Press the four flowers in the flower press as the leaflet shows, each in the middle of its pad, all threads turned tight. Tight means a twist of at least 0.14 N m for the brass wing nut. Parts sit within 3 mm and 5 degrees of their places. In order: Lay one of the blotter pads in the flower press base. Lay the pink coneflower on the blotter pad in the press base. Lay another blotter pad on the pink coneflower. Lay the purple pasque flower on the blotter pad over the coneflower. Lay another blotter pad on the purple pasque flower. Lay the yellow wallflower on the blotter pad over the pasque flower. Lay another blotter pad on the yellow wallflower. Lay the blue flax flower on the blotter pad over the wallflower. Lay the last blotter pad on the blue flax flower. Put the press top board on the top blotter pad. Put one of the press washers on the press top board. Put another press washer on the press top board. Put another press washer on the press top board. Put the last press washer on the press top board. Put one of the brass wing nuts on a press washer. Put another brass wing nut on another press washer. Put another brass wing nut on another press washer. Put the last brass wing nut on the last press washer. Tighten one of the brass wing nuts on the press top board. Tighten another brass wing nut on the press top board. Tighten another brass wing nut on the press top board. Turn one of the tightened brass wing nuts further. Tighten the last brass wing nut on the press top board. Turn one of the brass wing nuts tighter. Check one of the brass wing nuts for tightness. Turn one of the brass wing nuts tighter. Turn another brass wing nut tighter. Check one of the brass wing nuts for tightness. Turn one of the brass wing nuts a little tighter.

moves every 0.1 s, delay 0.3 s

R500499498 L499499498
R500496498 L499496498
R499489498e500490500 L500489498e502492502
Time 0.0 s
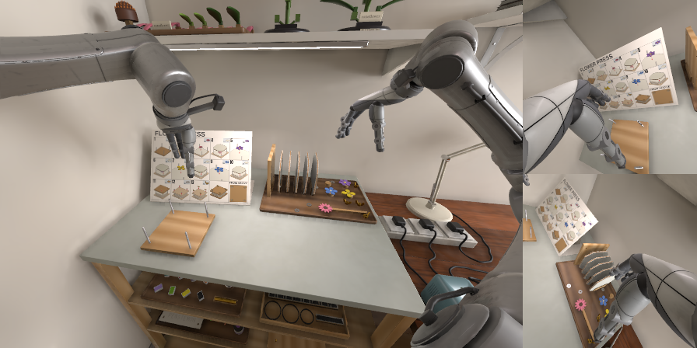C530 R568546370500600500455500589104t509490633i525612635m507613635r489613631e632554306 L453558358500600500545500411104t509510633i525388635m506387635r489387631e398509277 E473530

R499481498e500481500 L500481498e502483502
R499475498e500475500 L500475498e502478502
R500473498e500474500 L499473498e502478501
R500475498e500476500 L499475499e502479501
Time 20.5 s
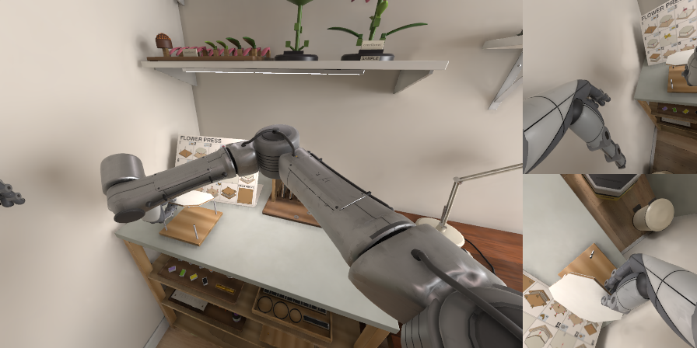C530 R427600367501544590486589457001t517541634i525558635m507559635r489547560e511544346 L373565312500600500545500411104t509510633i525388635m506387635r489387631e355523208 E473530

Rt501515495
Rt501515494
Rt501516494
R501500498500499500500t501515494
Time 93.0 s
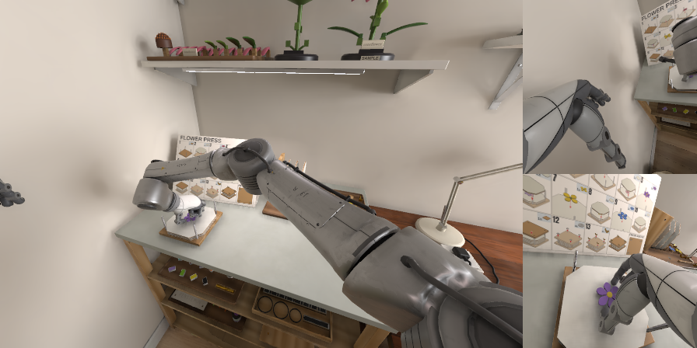C530 R432631383486598516575500567032t514518624i516583624m507548570r489545562e499551340 L373564312500600500545500411104t509510633i525388635m506387635r489387631e355522208 E473530

R502495500t500499501i500501501
R502491500i500501501
R501485499i500501501
R501474499t499498502i500502502
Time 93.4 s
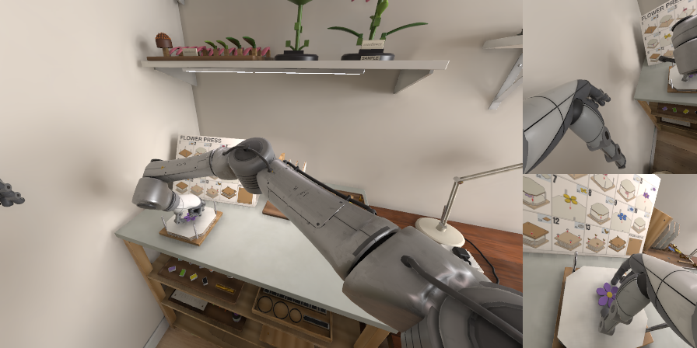C530 R432630383486598516575500566033t514517625i516584625m507548570r489545562e499551340 L373564312500600500545500411104t509510633i525388635m506387635r489387631e355522208 E473530

R502466499
R502466500t500499501i500502502m500499502r500499502
R501472499m500499506r500499505
R502484500t500499500m500499508r500499506
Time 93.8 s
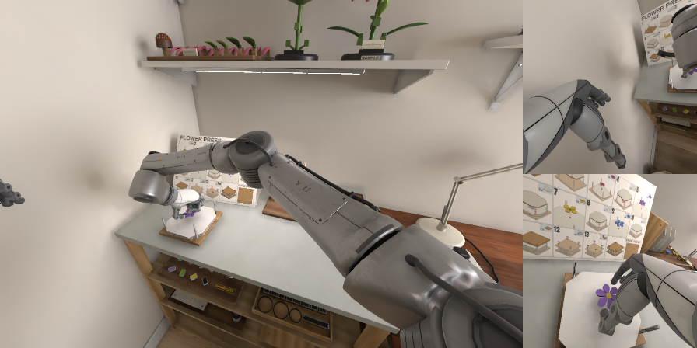C530 R432622383486598516575500567036t513515627i516586627m507548570r489545562e500547340 L373564312500600500545500411104t509510633i525388635m506387635r489387631e355522208 E473530

R502493500t500499500r500499506
Rm500500504r500499504
Rm500500503
Rr500500501
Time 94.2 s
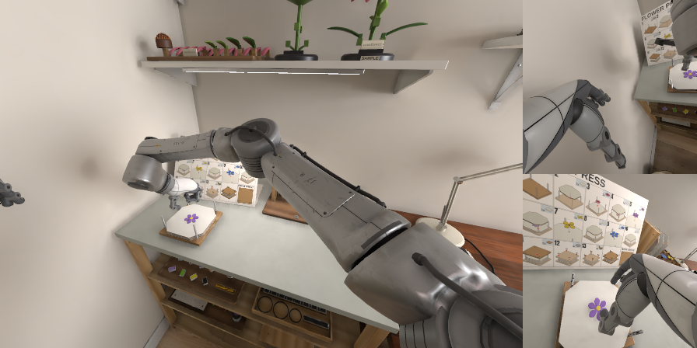C530 R432613383486598516575500567037t513514627i516588628m507547576r489544567e501540340 L373564312500600500545500411104t509510633i525388635m506387635r489387631e355522208 E473530

Rr500500501
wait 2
R502494500500498500500
R504487500501495499500
R507476500501491499500
R510467501501487498500
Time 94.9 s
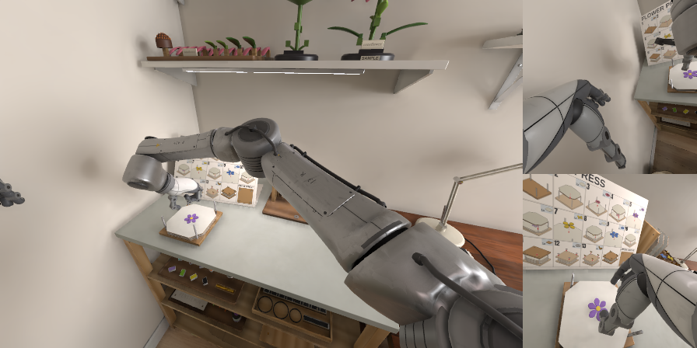C530 R432613383486598516575500567037t513514627i516588628m506547580r489543571e501540340 L373564312500600500545500411104t509510633i525388635m506387635r489387631e355522208 E473530

R513458502502484497500
R515454503502482496500
R516453503502481496500
R517453503502481496500
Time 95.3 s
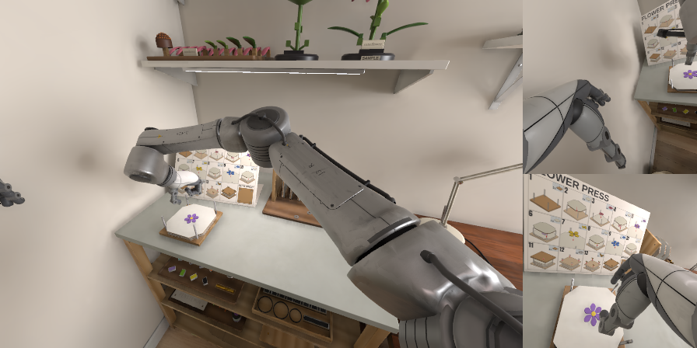C530 R434604383486598515566497575037t513514627i516588628m507547580r489543571e507533342 L373564312500600500545500411104t509510633i525388635m506387635r489387631e355522208 E473530

R519454503502481496500
R521454504502481496500
R522455505501481496500
R523456505501481496500
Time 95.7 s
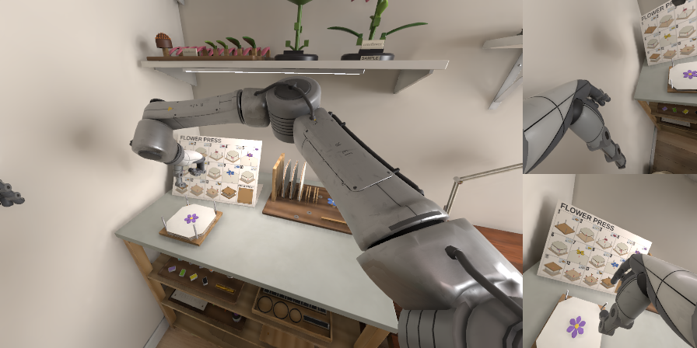C530 R440585385488598515543491590037t513514627i516588628m507547580r489543571e520519343 L373564312500600500545500411104t509510633i525388635m506387635r489387631e355522208 E473530

R524457505502481497500
R526459505502481497500
R529461505502481496500
R531464506502481496500
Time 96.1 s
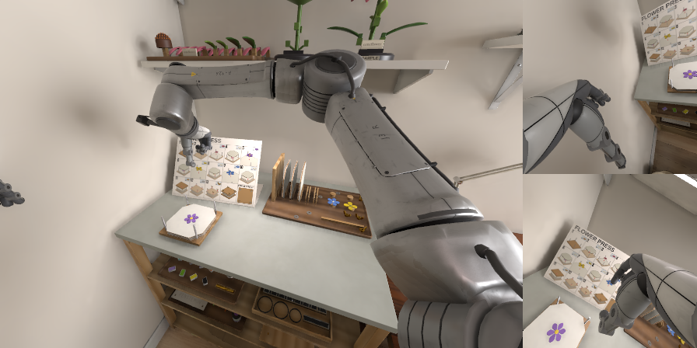C530 R449566387490598515515487598037t513514627i516588628m506547580r489543571e537509342 L373564312500600500545500411104t509510633i525388635m506387635r489387631e354522208 E473530

R534469507502481497500
R536477508502481497500
R535489508501483497500
R531498507501485497500
